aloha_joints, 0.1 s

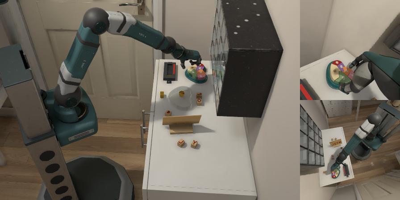R joints 1 23 106 5 21, 674 11 881, 18 21 -96, 94 -31 11, 37, tips 15 11 124, 15 83 125, 6 44 74. Torso joints 481. Base. Camera -44 -1013 1855, 31 65 -70, 89 -45 -2
[0.025, 0.407, 1.854, 0.089, 0.371, 0.39, 0.015, 0.011, 0.124, 0.015, 0.083, 0.125, 0.006, 0.044, 0.074, 0.481, 0.000, 0.000, 0.000]

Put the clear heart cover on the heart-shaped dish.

[0.092, 0.295, 1.922, 0.190, 0.233, 0.39, 0.015, 0.011, 0.124, 0.015, 0.083, 0.125, 0.006, 0.044, 0.074, 0.481, 0.000, 0.000, 0.001]
